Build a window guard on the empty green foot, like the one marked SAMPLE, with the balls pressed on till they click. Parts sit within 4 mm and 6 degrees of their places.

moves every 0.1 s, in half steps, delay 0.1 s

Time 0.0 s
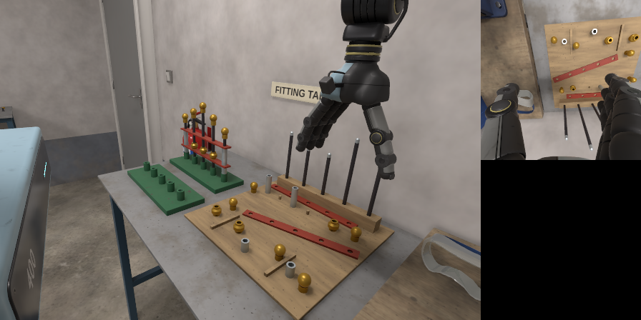C522 R555544376500600500446500584152t500408676i530590678m500590678r470590678e493398315

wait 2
R500498500e496504498
Re491510495
Re489514491
Re485518492
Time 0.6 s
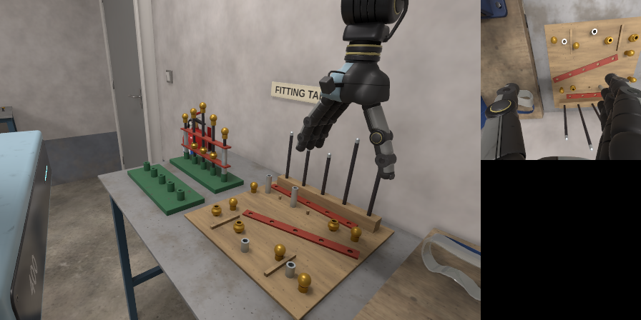C522 R555544376500600500446500584152t500408676i530590678m500590678r470590678e492399315

R500498500e483522490
Re481526488
Re481528488
Re481530488
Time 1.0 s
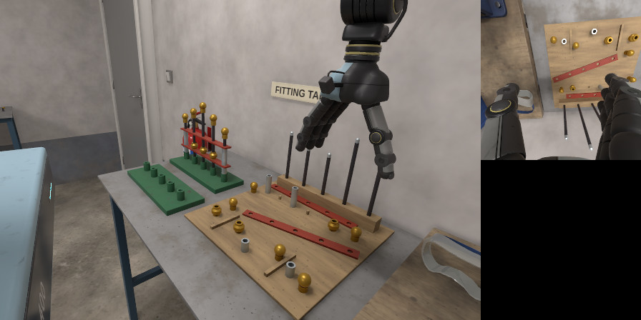C522 R555543376500600500446500584152t500408676i530590678m500590678r470590678e490403313

Re481532488
Re481532490
Re483530490
Re485526492
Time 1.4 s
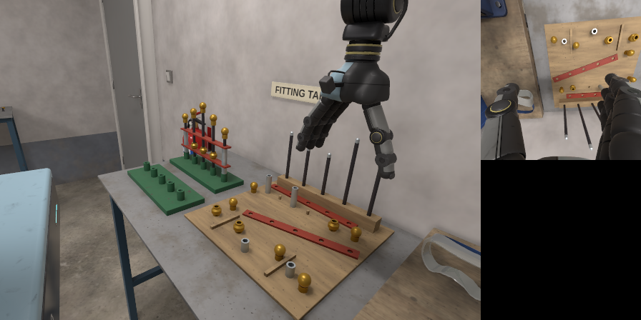C522 R555543376500600500446500584152t500408676i530590678m500590678r470590678e484410310

R500502500e487524493
Re489520495
hold
Re498508498
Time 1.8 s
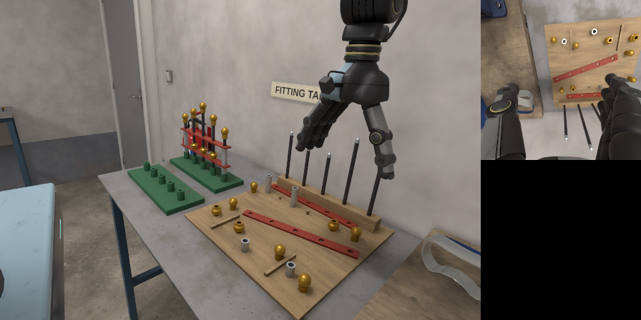C522 R555543376500600500446500584152t500408676i530590678m500590678r470590678e482414309

hold
hold
hold
hold
Ri500502499r500502499
